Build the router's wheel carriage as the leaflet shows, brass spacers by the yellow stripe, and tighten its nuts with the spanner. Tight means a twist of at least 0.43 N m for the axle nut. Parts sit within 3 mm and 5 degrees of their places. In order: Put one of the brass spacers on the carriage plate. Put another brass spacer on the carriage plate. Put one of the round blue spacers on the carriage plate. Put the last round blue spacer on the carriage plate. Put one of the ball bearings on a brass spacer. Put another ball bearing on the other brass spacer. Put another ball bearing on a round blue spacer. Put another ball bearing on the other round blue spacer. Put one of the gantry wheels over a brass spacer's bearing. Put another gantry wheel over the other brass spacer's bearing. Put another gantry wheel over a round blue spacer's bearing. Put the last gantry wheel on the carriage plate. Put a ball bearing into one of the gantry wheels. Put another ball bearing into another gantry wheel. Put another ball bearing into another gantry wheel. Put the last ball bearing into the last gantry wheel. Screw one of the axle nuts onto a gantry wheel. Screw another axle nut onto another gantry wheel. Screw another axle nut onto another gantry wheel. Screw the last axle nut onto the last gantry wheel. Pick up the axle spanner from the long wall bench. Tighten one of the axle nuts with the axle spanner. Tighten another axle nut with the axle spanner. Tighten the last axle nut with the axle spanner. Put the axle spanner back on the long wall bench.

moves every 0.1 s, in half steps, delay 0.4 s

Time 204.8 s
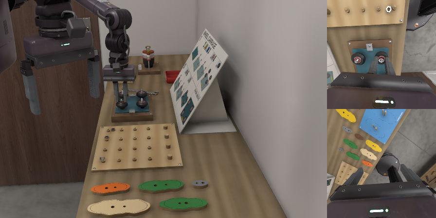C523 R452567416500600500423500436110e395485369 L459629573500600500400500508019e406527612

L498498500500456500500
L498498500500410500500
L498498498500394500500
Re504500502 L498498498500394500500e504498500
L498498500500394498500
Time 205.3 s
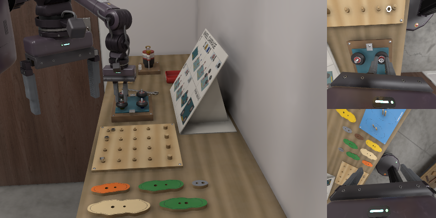C523 R452567416500600500423500436110e395485369 L459630573500600500400500508019e406527612

L498498500500394498500
L496500500500394500500
L498498498500394500500
L498498498500394500500
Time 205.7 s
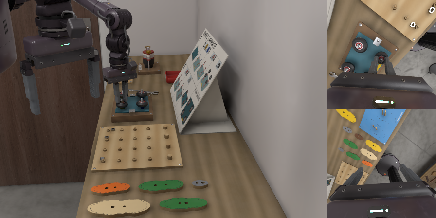C523 R452567416500600500423500436110e395486369 L459630573500600500421500439019e406528612

L498498498500392500500e508498499
L498500500500392500500
L500498500500394500500
L498498500500394500500
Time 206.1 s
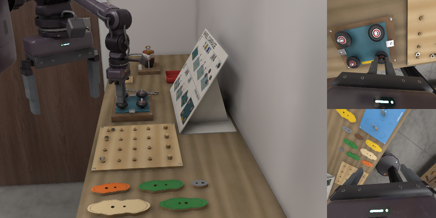C523 R452567416500600500423500436110e395486369 L459630573500600500489500401019e405528613

L498498498500394500500
L498498498500394500500
L496500498500394500500e508498499
L498498500500394500500
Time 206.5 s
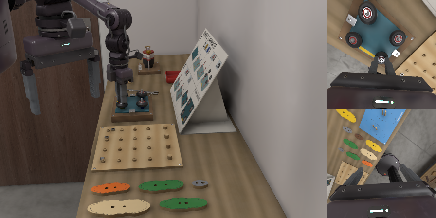C523 R452567416500600500423500436110e395486369 L459630573500600500564500423019e405529613

L500498498500394500500
L496500500500394500500
L498498500500394500500
L498498498500394500500
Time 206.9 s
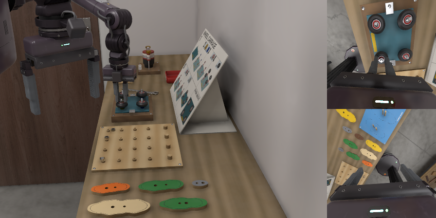C523 R452567416500600500423500436110e395486369 L459630573500600500600500494019e405529613

L498498498500394500500e508498499
L498498498500394500500
L498498498500394500500
L496500500500392500500
